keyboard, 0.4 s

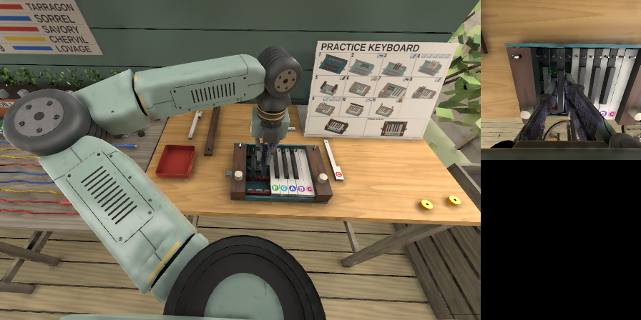R 68 422 353, -1 100 1, 100 1 -3, 12. Base. Camera 496, 0 78 62, 100 0 0

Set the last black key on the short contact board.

> a1 f8 x12
